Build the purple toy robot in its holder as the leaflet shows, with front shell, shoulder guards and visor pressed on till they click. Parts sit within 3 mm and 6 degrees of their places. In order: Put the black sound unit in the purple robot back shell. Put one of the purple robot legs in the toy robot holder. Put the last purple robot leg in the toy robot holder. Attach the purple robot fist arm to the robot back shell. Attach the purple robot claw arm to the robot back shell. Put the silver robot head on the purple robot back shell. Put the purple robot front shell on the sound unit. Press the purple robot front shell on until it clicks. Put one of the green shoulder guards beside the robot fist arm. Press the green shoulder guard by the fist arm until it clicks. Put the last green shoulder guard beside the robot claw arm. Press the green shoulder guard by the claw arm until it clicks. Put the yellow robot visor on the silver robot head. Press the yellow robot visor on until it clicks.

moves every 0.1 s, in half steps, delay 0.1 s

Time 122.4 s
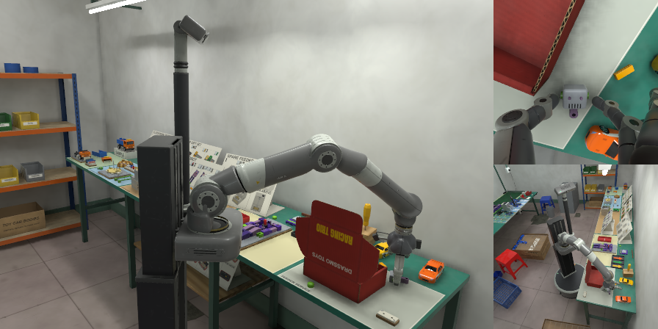C513 R650677568503600507538492592060t500457676i530625657m500540678r470624657e565557543

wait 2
Rt500504500m500496500
Rt500505500m500495500
Rm500495500
Rt500505500m500495500
Rt500505500m500495500
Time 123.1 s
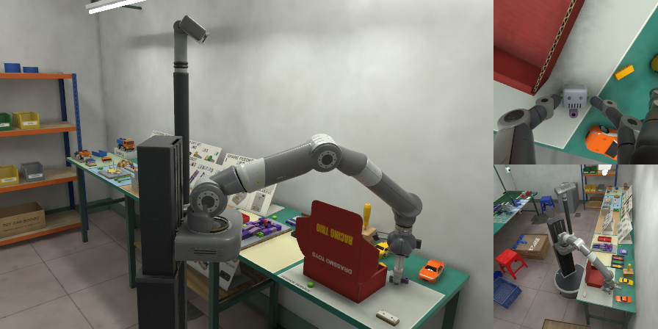C513 R650677568503600507538492592054t500460676i530625657m500537678r470624657e565557543

Rm500495500
Rt500505500m500495500
Rt500504500m500495500
Rt500499500m500499500
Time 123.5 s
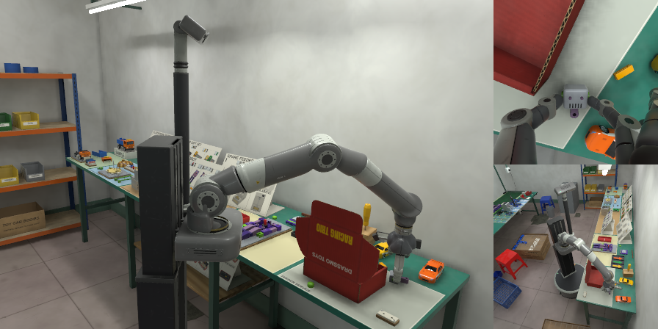C513 R650677568503600507538492592042t500466676i530625657m500531678r470624657e565557543

Rt500505498i500497503m500490497r500498502
Rt500512497i500493506m500480494r500496504
Rt500518495i500493506m500474491r500493506
Ri500492506r500492506
R500494500t500518495i500492506m500475491r500492506
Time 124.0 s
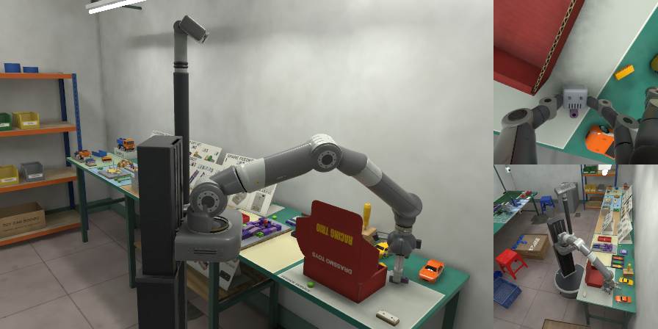C513 R650677568503600507538492592039t500467675i530619661m500528678r470621660e565557543

R500488500i500492506r500492506
R500474500i500492505r500492505
R500466500i500492505r500492505
R498466500i500492505r500492505
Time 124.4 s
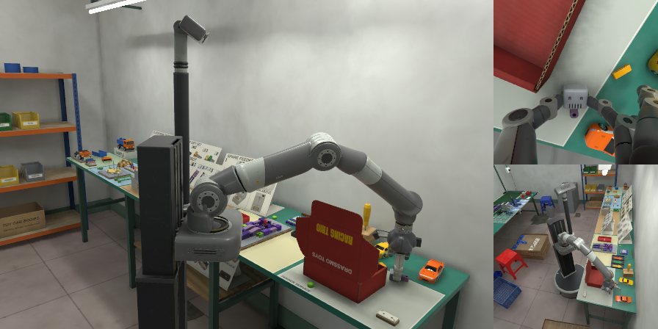C513 R650674568503600507538492592038t500467675i530610668m500528677r470611667e564556543

R498474500i500492505r500492505
R500484500i500492504r500492505
Rr500491504
R500500500
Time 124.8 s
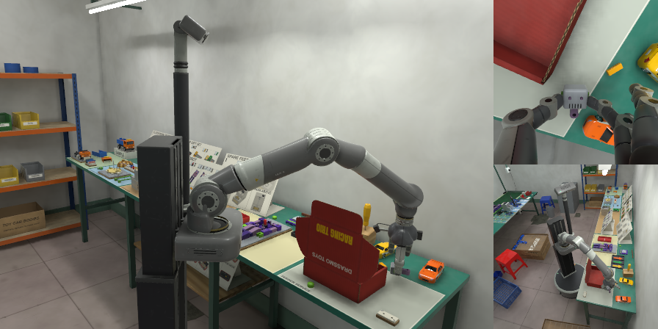C513 R650668568504600507538492592038t500467675i530601674m500528677r470602673e563552543

Ri500496501r500496502
hold
hold
R498486502500504500500
R494470506500510500500
